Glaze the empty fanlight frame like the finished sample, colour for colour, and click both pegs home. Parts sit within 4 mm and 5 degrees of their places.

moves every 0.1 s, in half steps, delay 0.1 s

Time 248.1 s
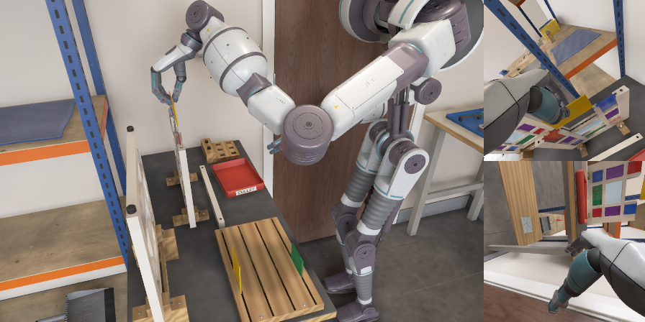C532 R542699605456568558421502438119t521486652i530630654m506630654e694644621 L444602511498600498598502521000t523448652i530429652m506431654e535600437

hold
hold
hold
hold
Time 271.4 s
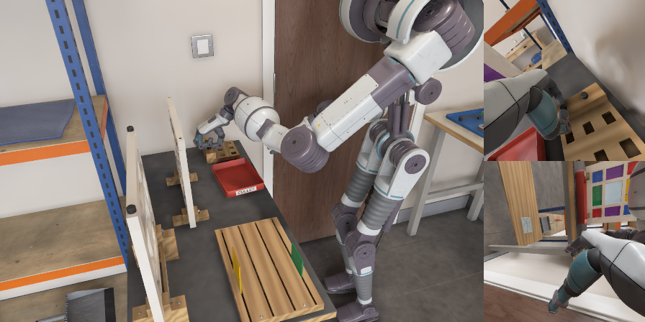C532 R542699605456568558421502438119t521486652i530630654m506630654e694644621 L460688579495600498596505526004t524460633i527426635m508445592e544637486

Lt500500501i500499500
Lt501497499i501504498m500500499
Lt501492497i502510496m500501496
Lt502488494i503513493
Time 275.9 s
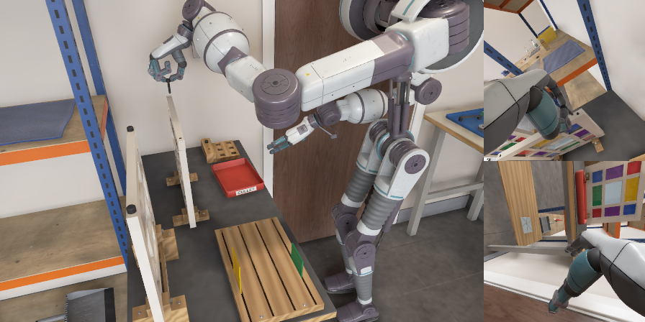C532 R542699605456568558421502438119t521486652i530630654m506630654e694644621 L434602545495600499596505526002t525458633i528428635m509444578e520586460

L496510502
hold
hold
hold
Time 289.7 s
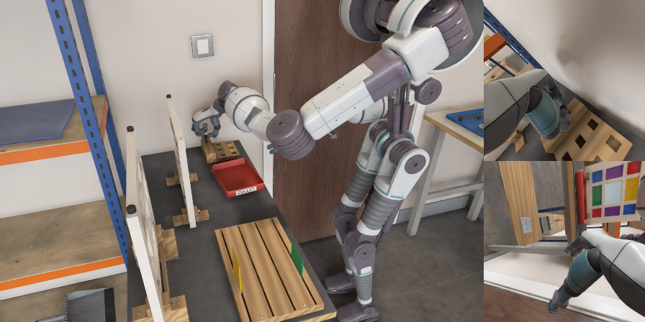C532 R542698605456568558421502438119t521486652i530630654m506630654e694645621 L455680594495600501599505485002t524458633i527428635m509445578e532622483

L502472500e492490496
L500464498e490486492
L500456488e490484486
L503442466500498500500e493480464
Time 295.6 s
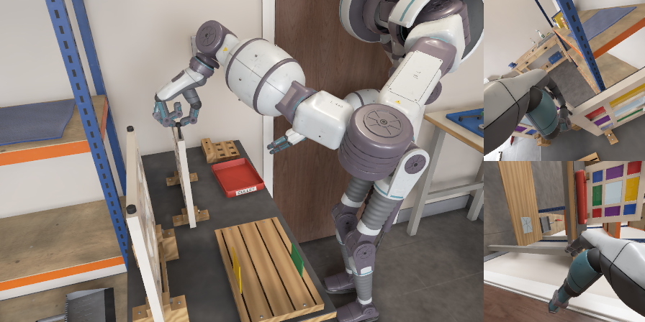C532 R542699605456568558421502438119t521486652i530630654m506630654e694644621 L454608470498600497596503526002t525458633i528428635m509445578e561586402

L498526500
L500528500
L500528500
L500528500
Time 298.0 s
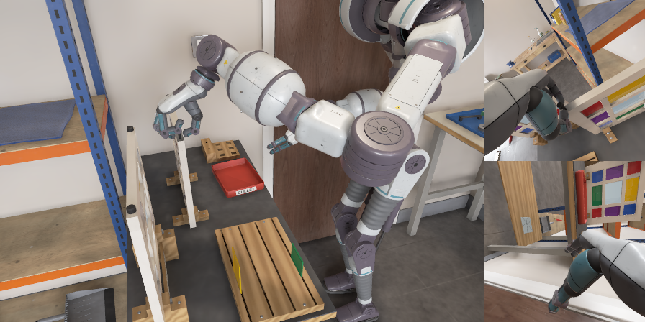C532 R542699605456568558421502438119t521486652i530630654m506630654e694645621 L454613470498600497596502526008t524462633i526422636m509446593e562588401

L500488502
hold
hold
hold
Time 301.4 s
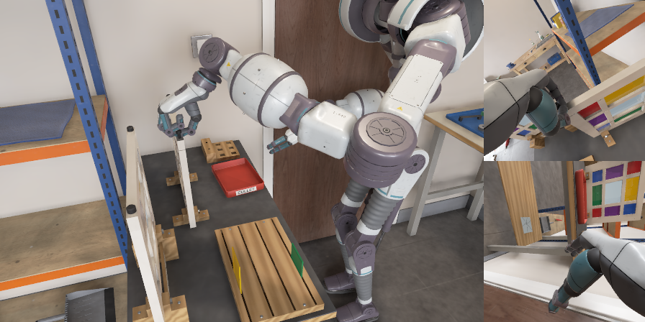C532 R542699605456568558421501438119t521486652i530630654m506630654e694645621 L453615471495600499597505525000t526450633i528437634m509445578e564590401

Lt503475484
Li505522484
Li505522484
Lt503474483
L502494486
L502488486
L502484486
L502482486i505523483
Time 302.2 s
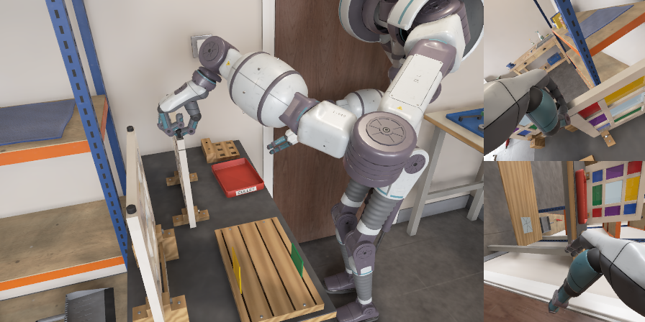C532 R542699605456568558421502438119t521486652i530630654m506630654e694645621 L453614472495600499597505525000t526450633i528437634m509445578e564589401

hold
hold
hold
hold
L500498482
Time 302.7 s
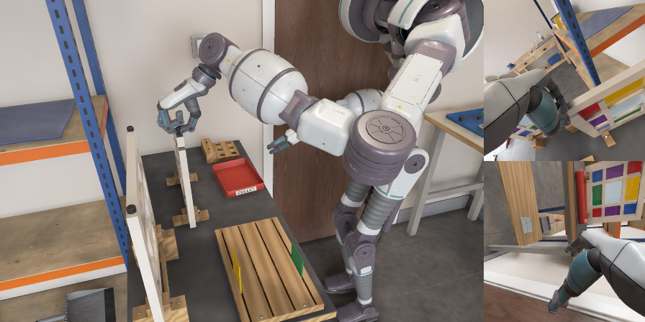C532 R542699605456568558421502438119t521486652i530630654m506630654e694645621 L453613472495600499597505525000t526450633i528437634m509445578e563589401

L502498480
L502504480
L502512482
L502518482
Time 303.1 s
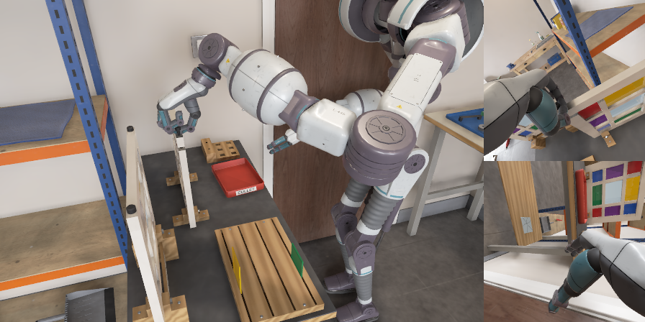C532 R542699606456568558421501438119t521486652i530630654m506630654e694645621 L453613471495600499597505525000t526450633i528437634m509445578e564589401

L502526484
L500528484
L500530484e512502492
Le510500492
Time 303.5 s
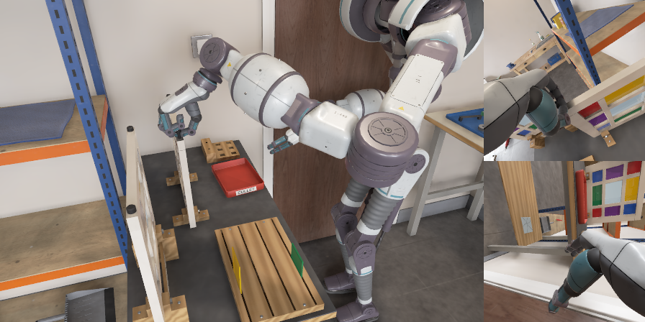C532 R542699605456568558421502438119t521486652i530630654m506630654e694644621 L454616471494600499597506525000t526450633i528437634m509444578e565590401

hold
hold
hold
L498514484
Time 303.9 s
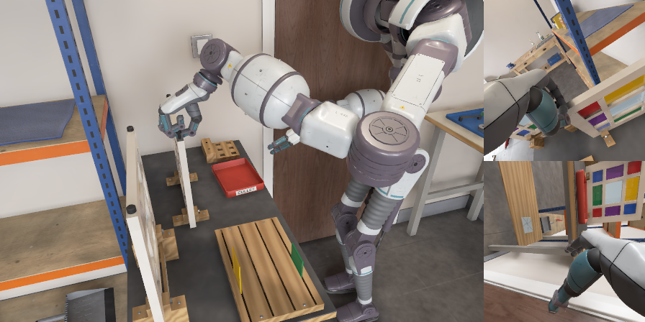C532 R542699606456568558421502438119t521486652i530630654m506630654e694644621 L454616471494600499597506525000t526450633i528437634m509444578e565590400

L498506484
L498498484
L500492484
L500492484
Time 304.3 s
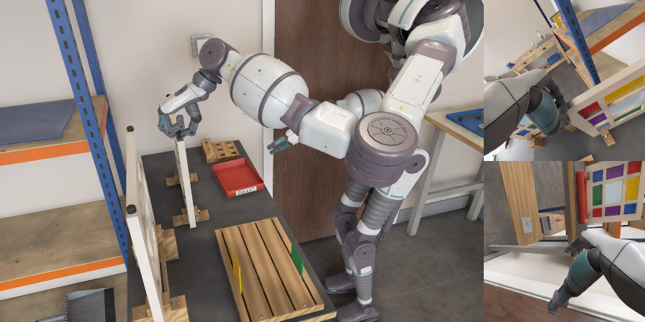C532 R542699605456568558421502438119t521486652i530630654m506630654e694644621 L454615471495600499597505525000t526450633i528437634m509444578e564590400

hold
Lt502477486i504519487
L500496484t502478486i504518487m500500501
Lt502479487i504518488
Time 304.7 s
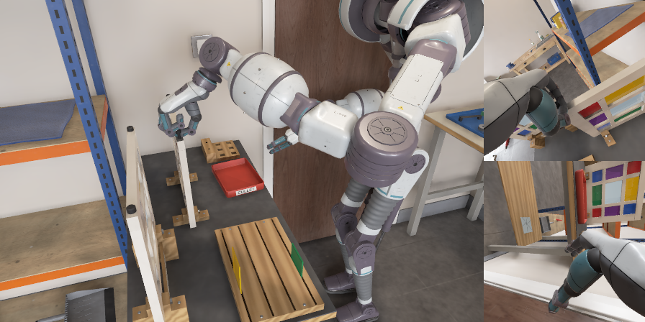C532 R542699605456568558421501438119t521486652i530630654m506630654e694645621 L454615471495600499597505525000t526450633i528437634m509444579e564589400

Lt502478487m500500502
Li504518487
Lt502480488i504517489
Lt502481489i504516490m500500501
hold
L500492484i504515490
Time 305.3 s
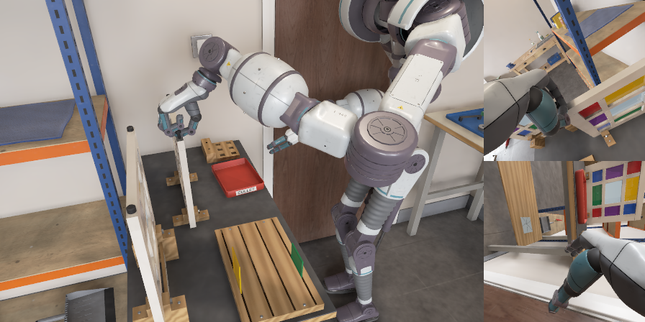C532 R542699605456568558421501438119t521486652i530630654m506630654e694645621 L453615471495600499597505525000t526450633i528437635m509445581e564589401

L500488484t501482490i503514491m500500501
L500484484t501483490i503513491
L500484484t504473482i506523482
L500486484m500500499
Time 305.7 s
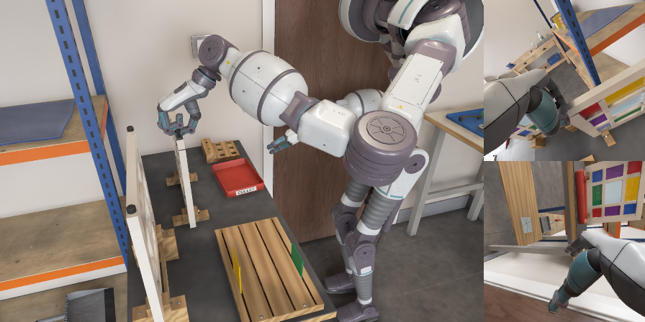C532 R542699605456568558421501438119t521486652i530630654m506630654e694645621 L453613471495600499597505525000t525450633i528437635m509445582e564589401

Lm500500498
hold
L502498482m500500498
hold
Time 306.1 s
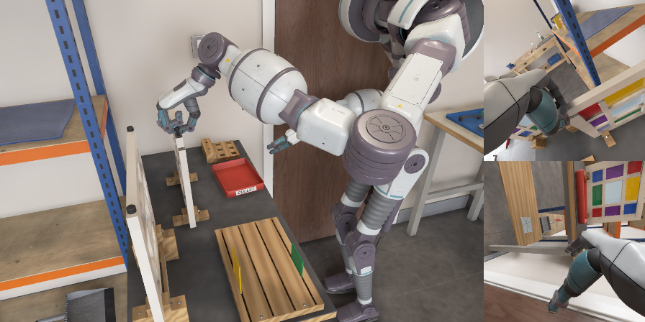C532 R542699605456568558421502438119t521486652i530630654m506630654e694645621 L453612472495600499597505525000t525450633i528437635m509444579e563588401

L504498482
L502500482
L502506482
L502510482
L502514484
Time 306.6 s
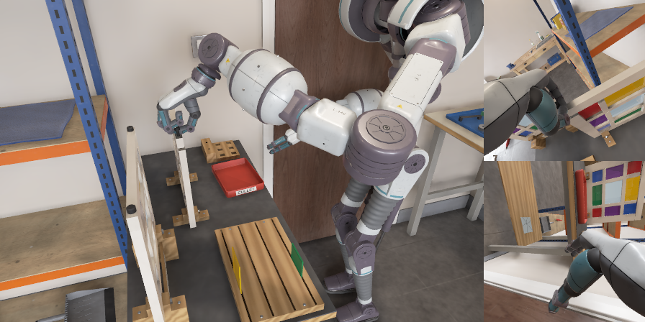C532 R542699605456568558421502438119t521486652i530630654m506630654e694645621 L453613471495600499597505525000t525450633i528437635m509445579e564589401

L502516488
L502522488t502483490i503514491m500500501
L502524488t504474482i506523482
L500530488m500499500
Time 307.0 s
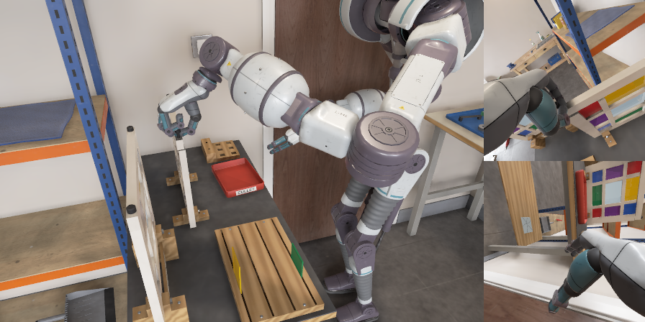C532 R542699605456568558421501438119t521486652i530630654m506630654e694644621 L454615471494600499597506525000t525450633i528437634m509445579e565590401

L500534488m500500499
Lt504474483
hold
hold
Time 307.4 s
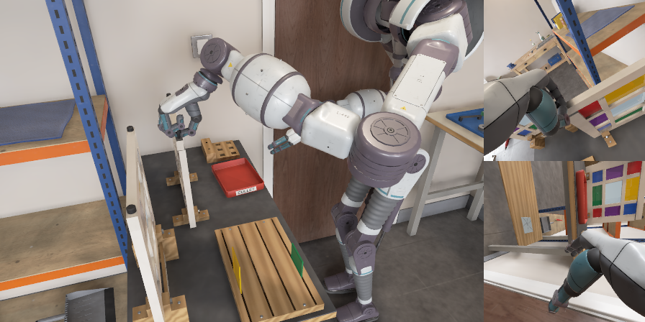C532 R543699605456568558421502438119t521486652i530630654m506630654e694644621 L454615471494600499597506525000t525450632i528436634m509444579e565590400

hold
hold
hold
hold
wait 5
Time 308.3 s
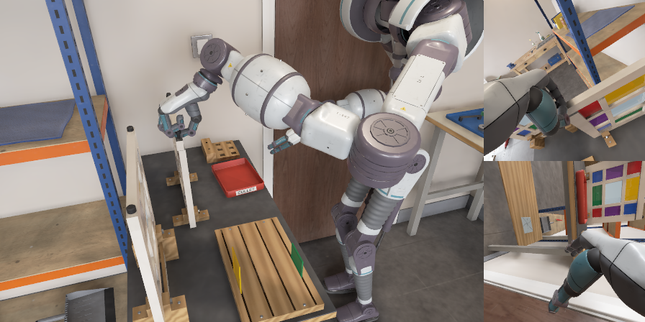C532 R542699605456568558421501438119t521486652i530630654m506630654e694644621 L454615471494600500597506525000t525450632i528436634m509444578e565590400

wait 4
L500520494
L500510500
L498504502e496494500
L498500506i505523484
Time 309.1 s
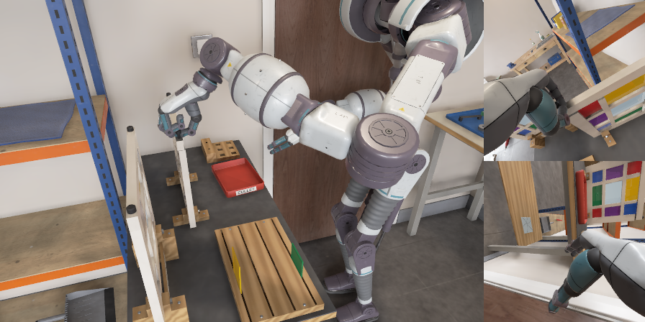C532 R542699605456568558421502438119t521486652i530630654m506630654e694644621 L453615471494600499597506526000t525450633i528436634m509444578e564590401

L498498512
L498498518
L496498518t503477485i504520486
L496496516t503480487i504518488m500500501
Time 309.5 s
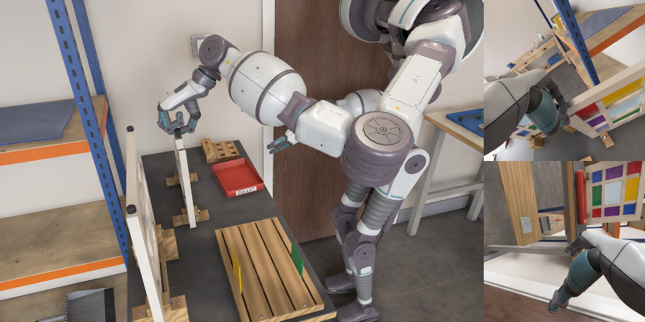C532 R542698605456568558421501438119t521486652i530630654m506630654e694645621 L453614474495600499596505526000t525450633i528436634m509444578e562589402

L496488514t503479487
L498482510t503478486i504519487
L498478506t503477486m500500501
L500476504t503478486
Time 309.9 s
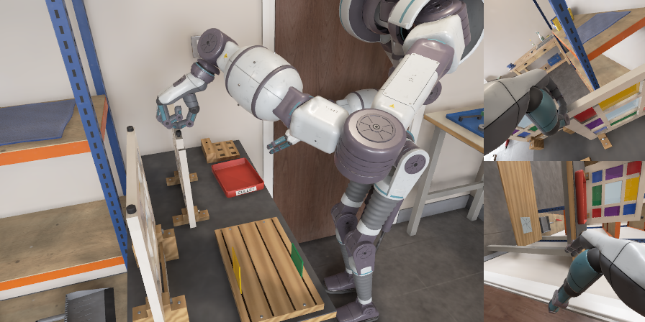C532 R542698605456568558421501438119t521486652i530630654m506630654e694645621 L452610476495600499596505526000t525450633i528436634m509444579e559588404

L500484502
Lt503480487i504517488
Lt502483489i503514490m500499497
Lt502486491i503511492
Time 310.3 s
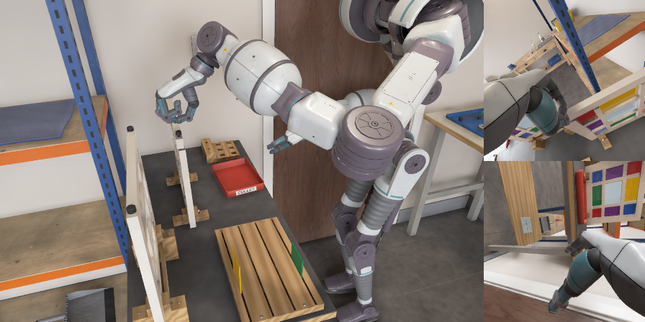C532 R542698605456568558421501438119t521486652i530630654m506630654e694645621 L452607477495600499597505526000t525450633i528436634m509444579e558587404

Lt501489492i502509493m500499497
Lt501492494i503507495m500499497
Lt500496496i502503498m500499497
Lt499501499i499498501m500499497
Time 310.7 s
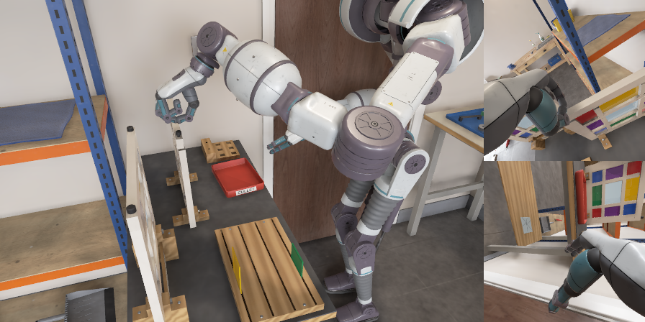C532 R542698605456568558421501438119t521486652i530630654m506630654e694645621 L452607477495600499597505526000t525450632i532436633m509443575e558587404

Lt499503500i497496502m500501501
Lm500502505
L500504500m500502508
Lt502490495i502509494m500502508
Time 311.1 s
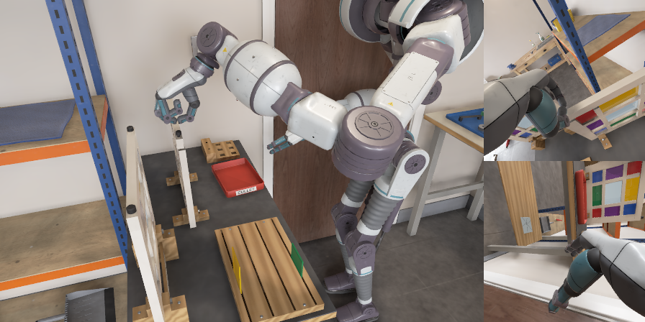C532 R542698605456568558421502438119t521486652i530630654m506630654e694645621 L452607476495600499597505526000t524452632i529432635m509445579e558587404

L498504500t504480488i504519487m500501504
Lt504476484i504522483m500499500
Lt504482488i503517488m500500496
Lt504486491i504513491m500500496
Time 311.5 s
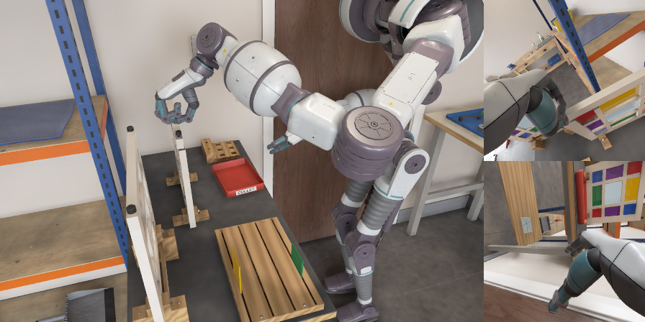C532 R542699605456568558421502438119t521486652i530630654m506630654e694645621 L452608476495600499597505526000t523449630i528436633m509445582e558588404

L500504502t503490493i503510493m500501499
L500506504t501504499i501495499m500501505
L498508506t501520503i499479502m500500511
L494510508t500524503i498474504m500500511
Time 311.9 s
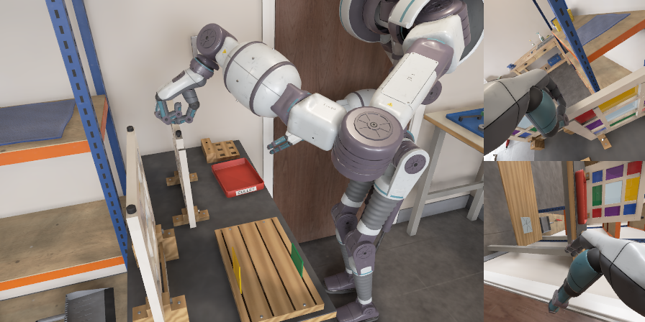C532 R542699605456568558421502438119t521486652i530630654m506630654e694645621 L452609477495600499596505526000t524454630i528430632m509446585e558588405

L494512510i498480503m499499508
L494512512t500509501i499492501
L494512512t500501501i499500500
L496512510m500500501
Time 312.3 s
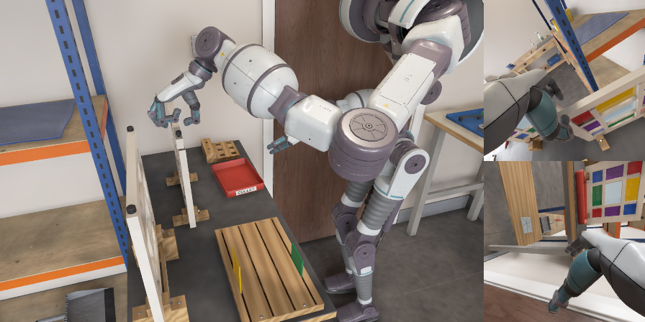C532 R542699605456568558421502438119t521486652i530630654m506630654e694645621 L450611480495600499597505526024t523473633i526411636m508445593e556589407

L496510508t500498500i499502500
L496508508i500502500
L498510506
L500514504t501499500
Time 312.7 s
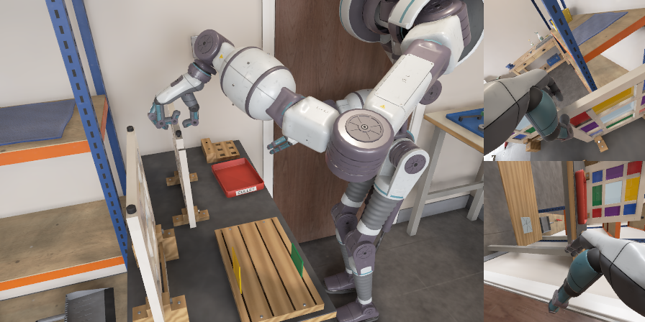C532 R542699605456568558421502438119t521486652i530630654m506630654e694645621 L450613481495600499596505526021t523471633i526413635m508446593e556591408

L500520502t501499500i500501500
L500524500e504504498
L500524500t500499500e504504496
L500520500i500501500e504506498
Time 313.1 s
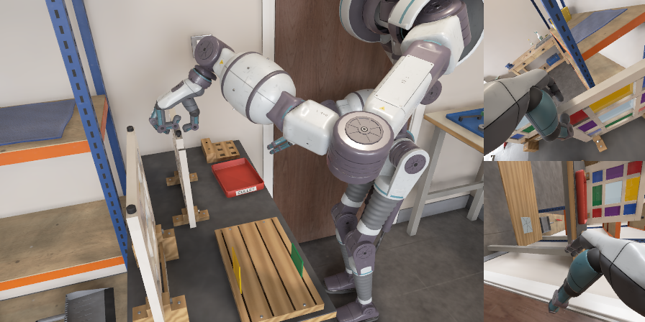C532 R542699605456568558421502438119t521486652i530630654m506630654e694644621 L449617481495600499596505526020t524470633i526414635m508446593e556592407

L500516500
hold
hold
hold
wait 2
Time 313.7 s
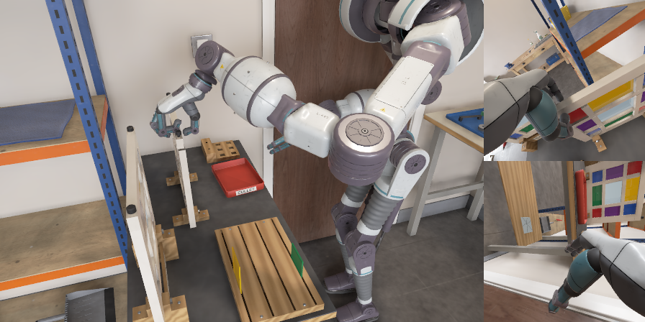C532 R542699605456568558421502438119t521486652i530630654m506630654e694645621 L449619481495600499597505526019t524469633i526415635m508446593e557593407

hold
hold
L500498500
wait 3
Lt500497500i500504500
L502500500498498502500t500496500i500505500
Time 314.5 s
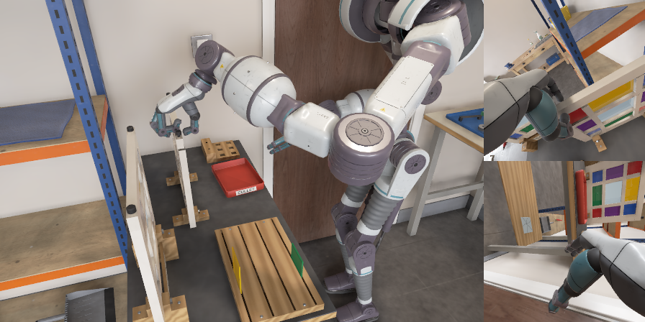C532 R542699605456568558421502438119t521486652i530630654m506630654e694644621 L449619481495600499596505526018t524469633i526415635m508446593e557592407

Lt500496500i500505500
L500500502500500500500t500497500i501505500
Li501505500
L500500500t500498500i501505500
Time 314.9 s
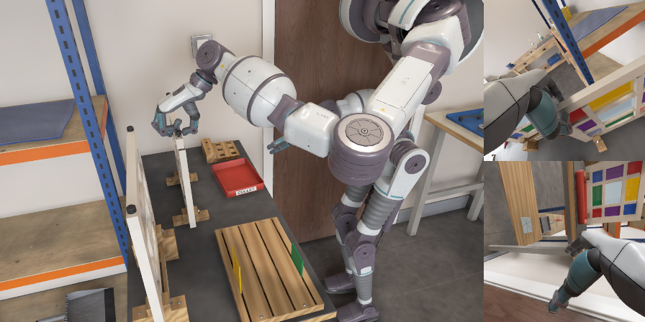C532 R542699605456568558421502438119t521486652i530630654m506630654e694644621 L450619481494600499596506526010t524464633i526422636m508446593e557593408

Lt500498500i500505500
Lt500497500i500505500
Lt500497500i501505500
Lt500499499i500502498m500500499
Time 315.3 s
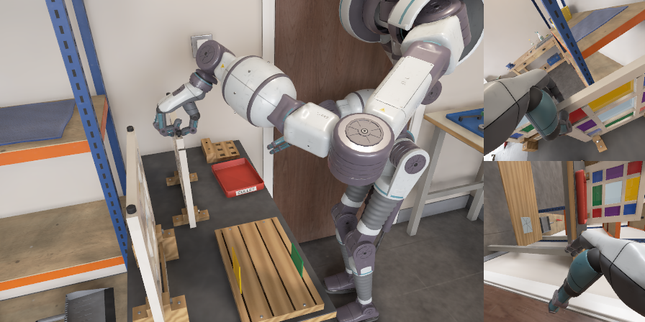C532 R542699605456568558421502438119t521486652i530630654m506630654e694644621 L450619481494600499596506526006t524462634i527426636m508446593e557593407

Lt500494497i501506496m500500496
L502500500t501490495i502510494
Lt501489495i502511494m500500496
L504498500t501488495i502512494m500500496
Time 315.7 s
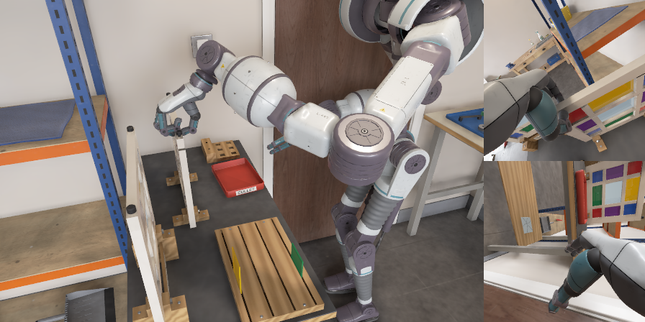C532 R542699605456568558421502438119t521486652i530630654m506630654e694644621 L450619481494600499596506526005t524462632i527427635m508445589e557593407

Li502512495m500500496
L502502500m500500496
L502504500m500500496
L502506500
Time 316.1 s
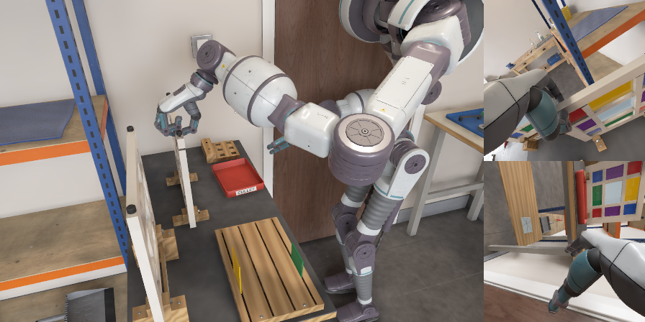C532 R542699605456568558421502438119t521486652i530630654m506630654e694645621 L450619481494600499596506526005t524462633i527428635m508445584e557593407

L502506500m500500496
L502506500
Lm500499497
hold
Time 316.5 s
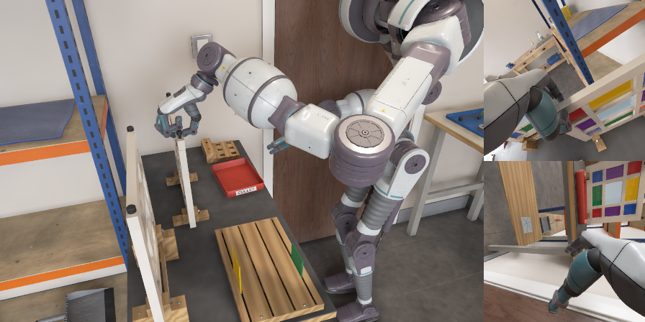C532 R542699605456568558421502438119t521486652i530630654m506630654e694644621 L450620481494600499596506526005t524462633i527427635m508445580e557593407

hold
hold
hold
L500500500
L498500500
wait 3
Lt501494498i501506497
Lt501500500i500501500
Lt500501500i500499500
hold
Lt500501500i500499500
Li500499500
